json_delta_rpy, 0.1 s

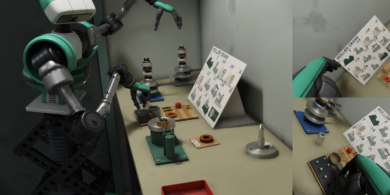R 349 50 70, 2 2 -100, 74 68 3, 6, tips 15 32 124, 16 62 126, 6 44 74, -10 40 66, -21 39 60. L 480 294 384, 0 -1 -100, -100 1 0, 96, tips 15 12 123, 21 -106 124, 4 -106 125, -13 -107 122, -28 -104 102. Base. Camera 581 -1564 660, -12 94 -32, 99 10 -8

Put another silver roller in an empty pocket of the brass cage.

{"right": {"position": {"x": -2.8, "y": 6.5, "z": -6.7}, "rotation": {"roll": 0.0, "pitch": -0.2, "yaw": 0.4}}}
